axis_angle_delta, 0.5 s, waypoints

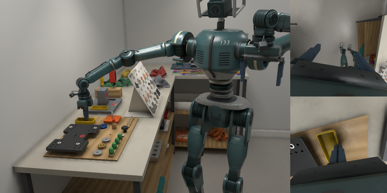R 465 -622 43, -1 0 -100, -91 -42 1, 2. L 477 325 392, 0 0 -100, 0 -100 0, 110. Base. Camera 1488 565 673, -76 -56 -32, -58 81 -4

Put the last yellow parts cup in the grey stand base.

right position: -4.7 -0.6 7.5; rotation: 0.21 -0.68 -0.71 0.8; gripper: 0.0
left position: 0.0 0.0 0.0
base: 0.0 0.0 0.0
